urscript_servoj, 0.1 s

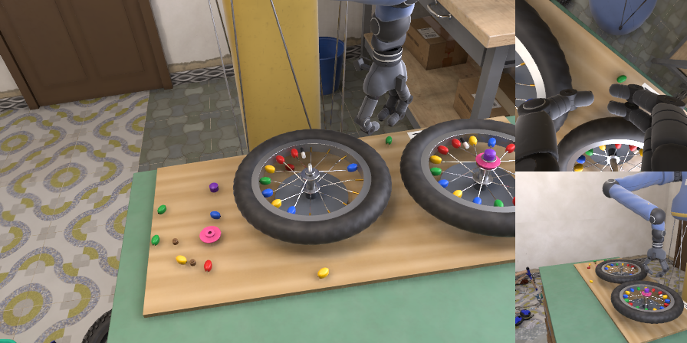R joints 79 10 -111 107 -71 -17 71, 541 100 102, -1 0 -100, -43 90 0, 22, tips 0 -23 159, 15 21 160, -15 21 160. Torso joints 878. Camera 1359 -313 789, -74 9 -67, 22 97 -11
servoj([1.3766, 0.1663, -1.9415, 1.8646, -1.2393, -0.2890, 1.2407])
rq_move(219)
set_thumb([0.000, -0.023, 0.159])
set_index([0.015, 0.021, 0.160])
set_middle([-0.015, 0.021, 0.160])
set_torso([0.878])

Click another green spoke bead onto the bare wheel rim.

servoj([1.3538, 0.1175, -1.9736, 1.8424, -1.2100, -0.3202, 1.5338])
set_thumb([0.000, -0.022, 0.159])
set_middle([-0.015, 0.022, 0.160])
